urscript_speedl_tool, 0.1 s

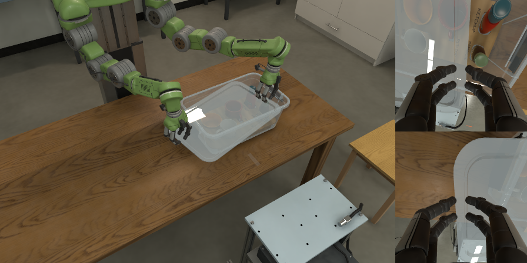R -80 977 902, 7 99 8, 73 -10 67, 16, tips 19 -16 146, 18 16 146, -18 16 146, -18 -16 146. L 312 976 1155, -9 99 -7, 73 11 67, 16, tips 18 15 146, 18 -17 146, -18 -17 146, -18 15 146. Base. Camera 1939, 0 72 69, 100 0 0

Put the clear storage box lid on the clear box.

speedl(in_tool([-0.004, -0.013, 0.003, 0.00, 0.00, 0.00]), a=5) # right
rq_move(253) # right
set_thumb([0.000, 0.000, 0.000]) # right
set_index([0.000, 0.000, 0.000]) # right
set_middle([0.000, 0.000, 0.000]) # right
set_ring([0.000, 0.000, 0.000]) # right
speedl(in_tool([-0.004, -0.013, 0.000, 0.00, 0.00, 0.00]), a=5) # left
rq_move(253) # left
set_thumb([0.000, 0.000, 0.000]) # left
set_index([0.000, 0.000, 0.000]) # left
set_middle([0.000, 0.000, 0.000]) # left
set_ring([0.000, 0.000, 0.000]) # left
set_base([-0.049, 0.076, -0.07])
